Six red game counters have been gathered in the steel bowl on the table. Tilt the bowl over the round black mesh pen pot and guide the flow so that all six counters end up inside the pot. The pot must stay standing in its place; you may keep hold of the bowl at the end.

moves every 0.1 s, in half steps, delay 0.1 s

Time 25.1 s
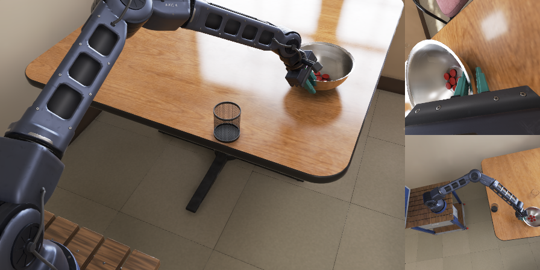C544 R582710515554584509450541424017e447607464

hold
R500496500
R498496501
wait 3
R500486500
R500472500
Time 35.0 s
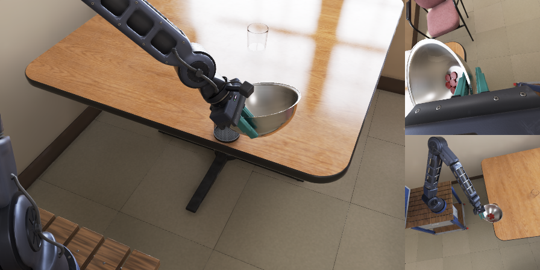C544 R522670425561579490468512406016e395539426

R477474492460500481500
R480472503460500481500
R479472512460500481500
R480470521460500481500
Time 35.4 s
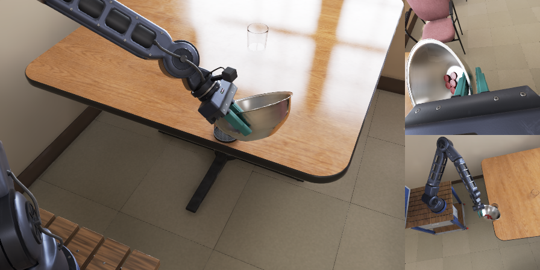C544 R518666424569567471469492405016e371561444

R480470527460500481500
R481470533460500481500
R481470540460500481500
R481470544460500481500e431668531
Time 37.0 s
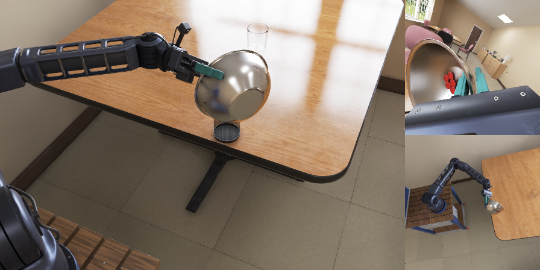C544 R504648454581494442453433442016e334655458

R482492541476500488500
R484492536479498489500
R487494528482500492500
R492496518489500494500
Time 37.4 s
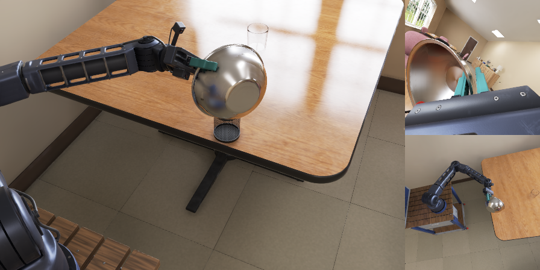C544 R501647461580481444449429452016e334665457

hold
hold
R500498500497500499500
hold
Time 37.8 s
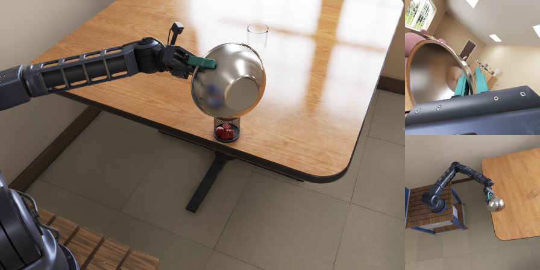C544 R500647462580478444448428454016e334667457

hold
hold
R498498494504500500500
R494494490511500502500e490476497
R486492482523500508500e479444495
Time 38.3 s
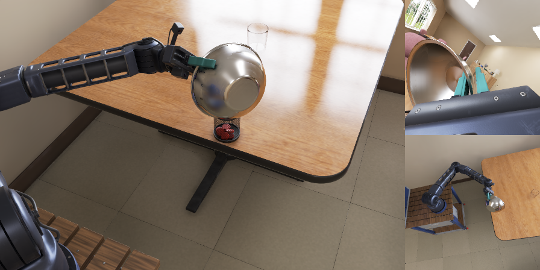C544 R500647462580479444449428453016e333665456

R479490474530500512500e471416492
R473490468538500515500e465394486
R468492467541500516500e462386480
R464496469541500516500e462384474
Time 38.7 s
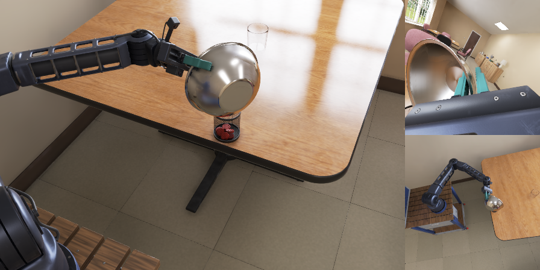C544 R497646458581494442453433442016e329653455

R462502469541500516500e464384469
R459506471543500516500e464388462
R457508472543500516500e466390457
R451512474541500516500e467392453
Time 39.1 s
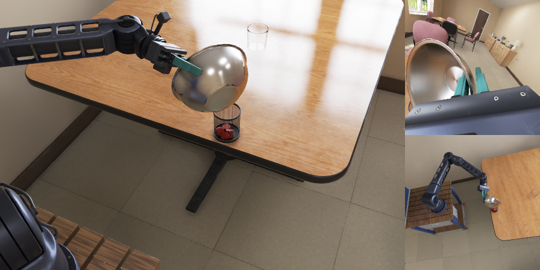C544 R489646452581521445461448424016e321626448

R449516475541502518500e469392448
R446520478541502518500e471394442
R445522480543500518500e472398438
R443526481543500516500e471400432
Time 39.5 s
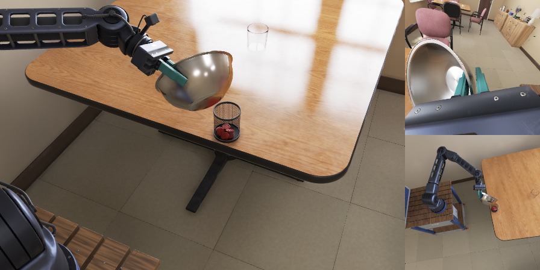C544 R481649448577541451465463414016e316611441

R440528483543500516500e474402427
R437532486541500518500e477404423
R431532488541500518500e479406418
R432534490541500516500e483410417
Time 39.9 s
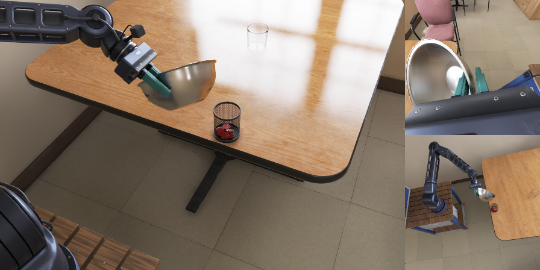C544 R470654445572560465468484407016e311594427

R432534492538500515500e488418419
R447528495531500514500e494434436
R463518497521500509500
R480508499510502505500
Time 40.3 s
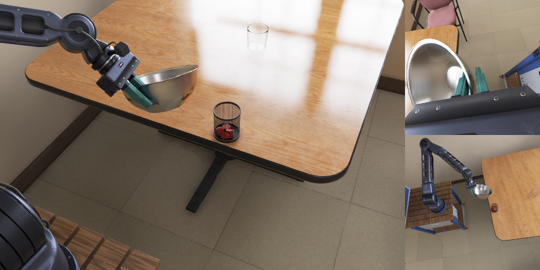C544 R458661443565574482469504405016e308577411

hold
R498500501503500501500
hold
hold
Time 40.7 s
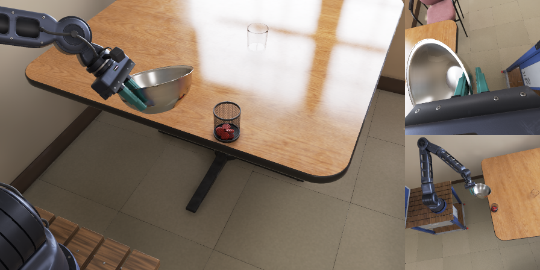C544 R456662443564575483468506405016e308576410

R500498500502500499500
hold
hold
hold
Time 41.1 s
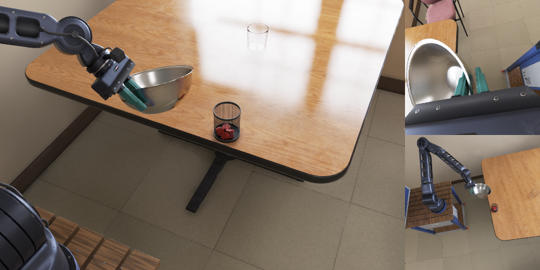C544 R456662443564576484468507405016e308576410

hold
hold
R500498500502500499500
hold
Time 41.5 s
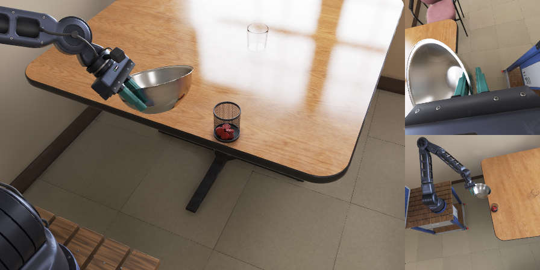C544 R456662443564576484468507405016e308576410

done
